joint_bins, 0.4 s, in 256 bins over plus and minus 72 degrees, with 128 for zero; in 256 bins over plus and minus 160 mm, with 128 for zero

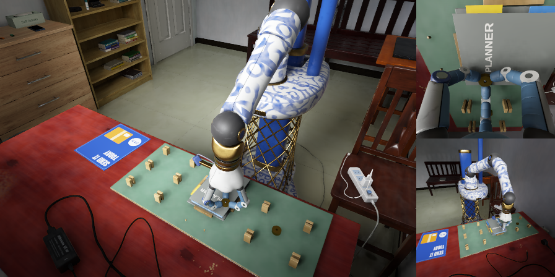R joints -27 61 -27 74 31 52 -154, 619 113 792, 0 0 -100, -84 55 0, 20, tips 0 -18 133, 15 9 133, -15 10 133. Torso joints 522. Base. Camera 1037 322 1377, -67 -42 -61, -52 86 -2

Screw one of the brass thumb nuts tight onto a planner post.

121 132 115 128 142 132 204 5 128 134 123 118 122 120 139 121 119 128 128 128 128
